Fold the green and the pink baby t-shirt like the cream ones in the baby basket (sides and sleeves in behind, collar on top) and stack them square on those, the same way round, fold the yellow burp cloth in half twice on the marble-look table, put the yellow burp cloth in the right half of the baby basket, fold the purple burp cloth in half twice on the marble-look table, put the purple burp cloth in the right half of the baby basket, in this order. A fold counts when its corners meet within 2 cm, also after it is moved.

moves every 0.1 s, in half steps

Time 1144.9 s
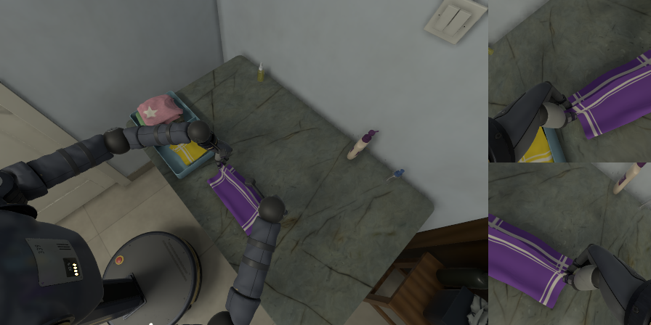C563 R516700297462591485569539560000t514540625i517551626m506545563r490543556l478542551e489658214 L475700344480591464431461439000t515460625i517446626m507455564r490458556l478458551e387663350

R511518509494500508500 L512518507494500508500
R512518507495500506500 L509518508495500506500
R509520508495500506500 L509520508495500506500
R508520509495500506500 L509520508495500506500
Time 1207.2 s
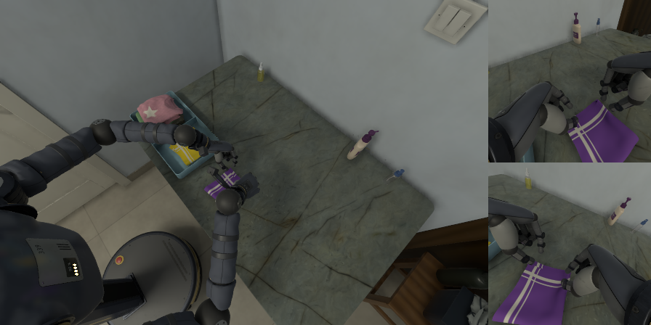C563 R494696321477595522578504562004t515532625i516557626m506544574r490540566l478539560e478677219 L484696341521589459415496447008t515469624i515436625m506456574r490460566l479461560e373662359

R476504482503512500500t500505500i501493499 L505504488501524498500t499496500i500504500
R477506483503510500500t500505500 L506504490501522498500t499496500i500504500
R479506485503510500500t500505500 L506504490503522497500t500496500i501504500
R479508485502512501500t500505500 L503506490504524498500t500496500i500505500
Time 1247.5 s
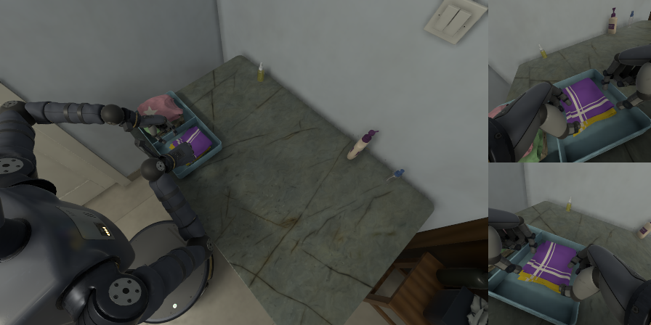C563 R435695356480592534575491566023t515520624i515573626m506543574r490540566l479539560e461701266 L418695375531592475424508435023t515480625i515427625m506456574r490460566l479461560e303648368

R502478501499500502500 L502478501
R502478501 L503478503499500502500
R503478503499500502500 L503478503497500503500
R505478504499500502500 L505478504e505488507
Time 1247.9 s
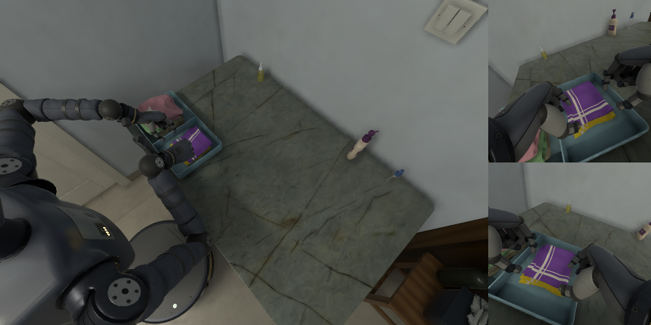C563 R436690356479592534575493566023t515520624i515573626m506543574r490540566l479539560e460699269 L418690376530592474424507435023t515480625i515427625m506456574r490460566l479461560e304647369

R505478504499500502500 L505478504499500502500
R505480504499500502500 L505480504
R505484504499500502500 L505484504499500502500
R505488504 L505486504
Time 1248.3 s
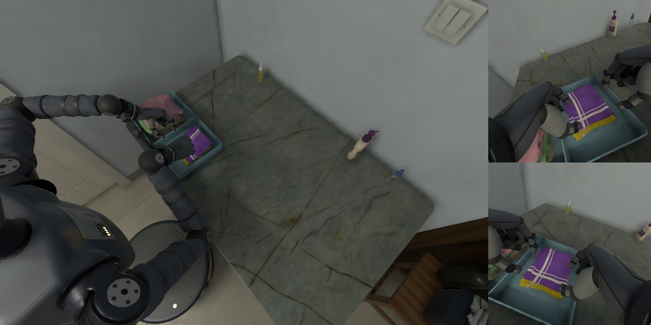C563 R437686357478592533575494566023t515520624i515573626m506543574r490540566l479539560e460697272 L419686377529592473424505435023t515480625i515427625m506456574r490460566l479461560e305645370

R503492503 L503490503
L502496501
R500498500
hold
hold
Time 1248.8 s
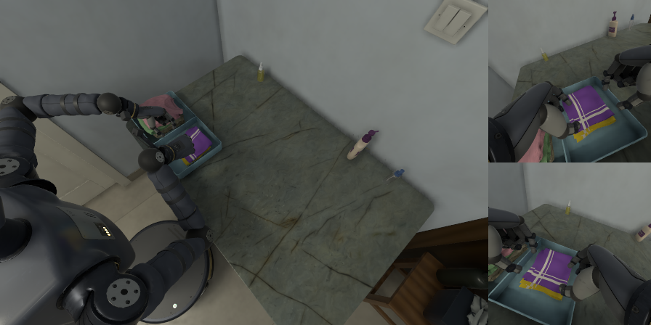C563 R437686357478592533575494566023t515520624i515573626m506543574r490540566l479539560e460697273 L420686377529592473424505435023t515480625i515427625m506456574r490460566l479461560e306645371

R501496498t500496500i500504500e513490503 L500496500t500504500i500496500
R501492498501500498500t500488500i500512500e522486505 L500492500501500498500t500513500i500487500
R501486498501500496500t500480500i500520500e522484508 L501486498503498497500t500521500i500480500
R500482497501498496500t500476500i500521500e521484510 L500482497503498497500t500524499i500478500
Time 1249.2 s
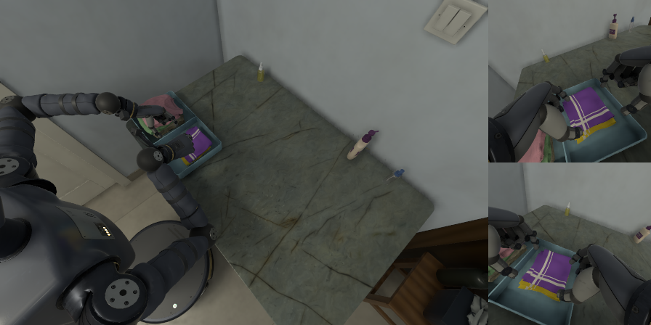C563 R437683357480592533575492566046t515505625i515589626m506544574r490540566l479539560e464694274 L420683377531592475425507435047t515495625i515410626m506456574r490460566l479461560e306644370

R501478498504498495500t500478498i500519498 L500478500505500497500t500521498i500482499
R503478497505498494500i500512498 L500478500505500497500i500488498
R505478497504498493500 L501478498505498497500
R505480497504496493500 L503478500505498497500
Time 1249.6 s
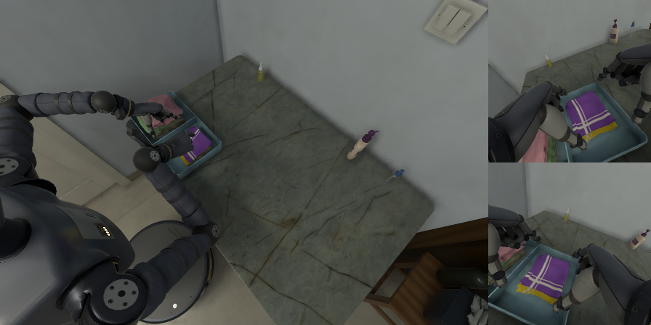C563 R438679357484592536573487567072t515488623i515605624m506544574r490540566l479539560e466692276 L420679377533592479425512434072t515512623i515395624m506456574r490460566l479461560e305643370

R505480497505496494500 L503480500505500497500
R507480495505496494500 L503482500504500495500
R510482495502498494500 L503484500504498495500
R510484495501496493500 L504484501504498498500
